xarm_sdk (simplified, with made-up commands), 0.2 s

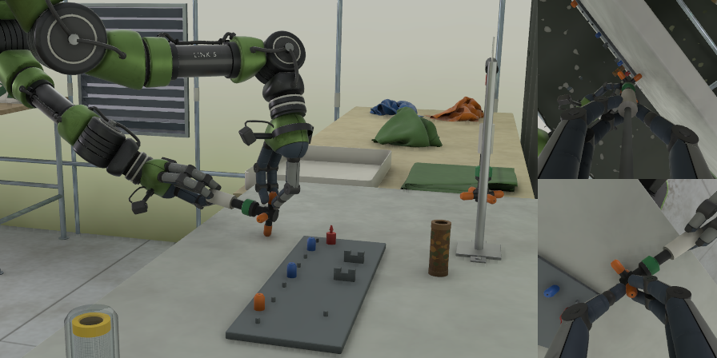R 542 -58 70, -17 18 -97, -45 86 24, 3, tips 0 -10 143, 12 10 144, -12 11 145. L 434 18 61, 83 -54 -13, 29 62 -73, 10, tips 0 17 145, 12 -14 145, -12 -6 145. Base. Camera 454 -1258 380, 6 97 -22, 100 -6 1
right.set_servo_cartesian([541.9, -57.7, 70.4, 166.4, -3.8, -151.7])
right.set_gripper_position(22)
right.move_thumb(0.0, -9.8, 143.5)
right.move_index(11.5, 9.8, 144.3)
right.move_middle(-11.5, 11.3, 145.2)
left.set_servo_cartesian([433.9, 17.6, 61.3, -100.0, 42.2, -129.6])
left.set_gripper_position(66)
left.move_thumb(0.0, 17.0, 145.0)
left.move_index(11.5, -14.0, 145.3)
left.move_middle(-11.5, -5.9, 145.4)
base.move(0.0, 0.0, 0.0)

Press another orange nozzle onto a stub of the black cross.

right.set_servo_cartesian([540.9, -57.4, 65.1, 166.5, -4.0, -151.8])
right.set_gripper_position(170)
right.move_thumb(0.0, -22.8, 145.4)
right.move_index(11.5, 21.8, 146.3)
right.move_middle(-11.5, 21.3, 146.2)
left.set_servo_cartesian([434.8, 17.6, 60.9, -100.1, 42.3, -129.8])
left.set_gripper_position(3)
left.move_thumb(0.0, -16.9, 126.0)
left.move_index(11.5, 22.1, 122.3)
left.move_middle(-11.5, 7.5, 139.3)
